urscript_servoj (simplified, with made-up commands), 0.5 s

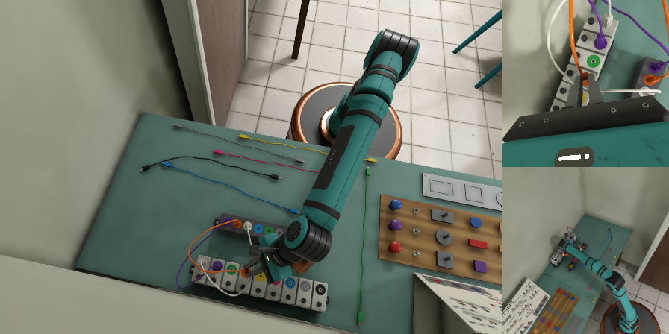R joints -9 20 82 -31 53 -124, 959 42 137, 50 -34 -79, -56 -83 0, 12. Camera 1043 87 1002, -35 -23 -91, -59 81 2
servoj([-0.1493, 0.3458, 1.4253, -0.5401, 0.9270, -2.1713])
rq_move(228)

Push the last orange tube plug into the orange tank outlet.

servoj([-0.1497, 0.3515, 1.4324, -0.5453, 0.9162, -2.1624])
rq_move(255)
